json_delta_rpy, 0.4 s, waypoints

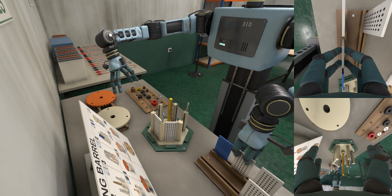R 566 -205 208, -20 37 -91, -87 -49 0, 112, tips 19 -66 131, 19 66 131, -19 66 131, -19 -66 131. L 368 290 107, 0 1 -100, 100 0 0, 3, tips 19 10 131, 19 -9 131, -19 -9 132, -19 9 131. Base. Camera 801 396 538, -42 -73 -54, -86 51 -1

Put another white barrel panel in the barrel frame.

{"right": {"position": {"x": 0.1, "y": 0.2, "z": -0.1}, "thumb": {"thumb_x": 0.0, "thumb_y": 0.1, "thumb_z": 0.0}, "index": {"index_x": 0.0, "index_y": -0.1, "index_z": 0.1}, "middle": {"middle_x": 0.0, "middle_y": -0.6, "middle_z": 0.2}, "ring": {"ring_x": 0.0, "ring_y": 0.5, "ring_z": 0.2}}, "left": {"position": {"x": 0.0, "y": 0.1, "z": 49.2}, "grip": 0.00, "thumb": {"thumb_x": 0.0, "thumb_y": -24.5, "thumb_z": -15.6}, "index": {"index_x": 0.0, "index_y": 36.5, "index_z": -27.4}, "middle": {"middle_x": 0.0, "middle_y": 37.3, "middle_z": -27.6}, "ring": {"ring_x": 0.0, "ring_y": -37.6, "ring_z": -27.8}}}
